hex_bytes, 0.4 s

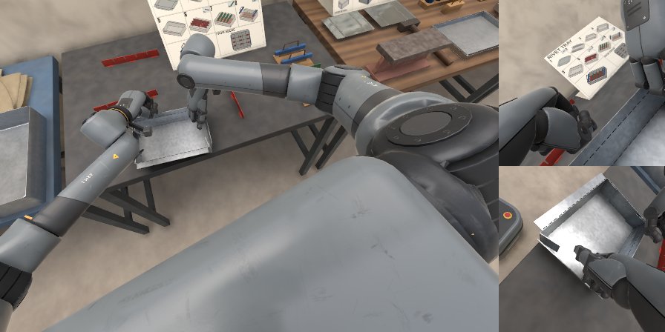R -123 594 480, 44 87 22, -83 49 -26, 0, tips 67 95 79, 27 81 104, 6 84 111, -16 79 105. L -328 576 466, 1 93 37, -3 37 -93, 0, tips 38 -63 101, 25 -44 65, 6 -41 64, -13 -38 59. Base. Camera 1458, 0 91 42, 100 0 0

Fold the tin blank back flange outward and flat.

82F8468A57FD7FE819FFF800800800800800800800800800800800800800800800800800800FFF800800800800800800800800800800800800800800800
